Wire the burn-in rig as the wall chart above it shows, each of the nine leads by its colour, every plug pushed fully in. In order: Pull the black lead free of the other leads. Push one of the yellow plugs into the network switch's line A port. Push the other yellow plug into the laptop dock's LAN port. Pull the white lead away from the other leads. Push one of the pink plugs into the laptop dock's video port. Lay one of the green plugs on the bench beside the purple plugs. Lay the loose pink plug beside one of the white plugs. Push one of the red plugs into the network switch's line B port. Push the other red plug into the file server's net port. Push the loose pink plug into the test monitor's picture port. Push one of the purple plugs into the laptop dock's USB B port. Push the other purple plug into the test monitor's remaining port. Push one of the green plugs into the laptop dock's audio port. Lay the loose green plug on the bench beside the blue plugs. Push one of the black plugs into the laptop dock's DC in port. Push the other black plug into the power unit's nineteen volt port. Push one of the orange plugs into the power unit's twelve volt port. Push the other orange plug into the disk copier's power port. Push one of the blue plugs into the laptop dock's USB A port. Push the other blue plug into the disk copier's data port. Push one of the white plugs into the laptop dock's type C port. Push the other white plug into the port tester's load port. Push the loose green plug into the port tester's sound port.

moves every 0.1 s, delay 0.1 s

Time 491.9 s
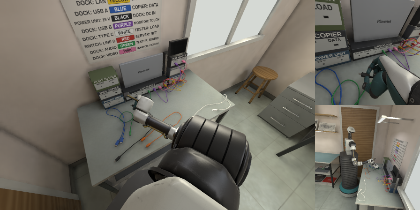C549 R465660382451587509519500598002t518535607i519557609m506545562r490542556l478541551e546626299 E444548

hold
hold
hold
hold
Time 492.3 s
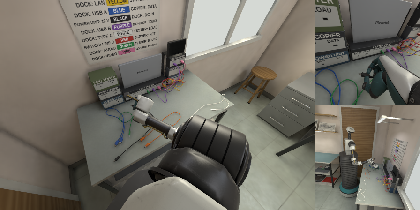C549 R465659383451587510519500598002t518535607i519557609m506545562r490542556l478541551e545626302 E444548

hold
hold
hold
R500497499499504501500
